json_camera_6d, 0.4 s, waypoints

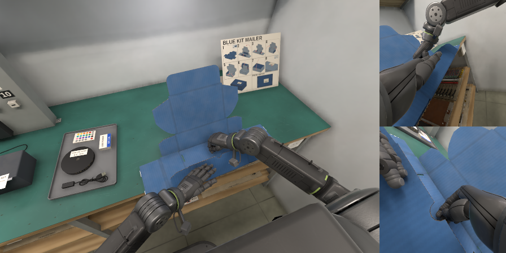R 89 98 685, -14 58 80, -76 -58 29, 0, tips 10 49 100, 16 36 102, 4 33 99, -10 38 101, -23 43 92. L 46 219 568, 47 50 73, -48 84 -27, 24, tips 47 -87 62, 22 -120 82, 3 -128 86, -15 -122 81, -30 -101 74. Base. Head -20 50. Camera 1400, 0 -64 -77
{"right": {"position": [0.089, 0.098, 0.685], "rotation": [-0.636, 0.567, -0.524, -0.760, -0.581, 0.293], "gripper": 0.000, "thumb": [0.010, 0.049, 0.100], "index": [0.016, 0.036, 0.102], "middle": [0.004, 0.033, 0.099], "ring": [-0.010, 0.038, 0.101], "little": [-0.023, 0.043, 0.092]}, "left": {"position": [0.046, 0.219, 0.568], "rotation": [0.745, 0.220, -0.630, -0.477, 0.836, -0.273], "gripper": 0.024, "thumb": [0.047, -0.087, 0.062], "index": [0.022, -0.120, 0.082], "middle": [0.003, -0.128, 0.086], "ring": [-0.015, -0.122, 0.081], "little": [-0.030, -0.101, 0.074]}, "base": [0.000, 0.000, 0.000], "head": [-0.348, 0.873]}

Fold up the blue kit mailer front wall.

{"right": {"position": [0.092, 0.104, 0.691], "rotation": [-0.634, 0.568, -0.524, -0.762, -0.575, 0.299], "gripper": 0.000, "thumb": [0.011, 0.042, 0.103], "index": [0.020, 0.040, 0.101], "middle": [0.002, 0.042, 0.103], "ring": [-0.010, 0.041, 0.101], "little": [-0.023, 0.043, 0.092]}, "left": {"position": [0.041, 0.216, 0.574], "rotation": [0.749, 0.203, -0.631, -0.465, 0.839, -0.282], "gripper": 0.024, "thumb": [0.047, -0.087, 0.062], "index": [0.022, -0.121, 0.081], "middle": [0.003, -0.129, 0.086], "ring": [-0.015, -0.122, 0.082], "little": [-0.038, -0.106, 0.067]}, "base": [0.000, 0.000, 0.000], "head": [-0.347, 0.872]}
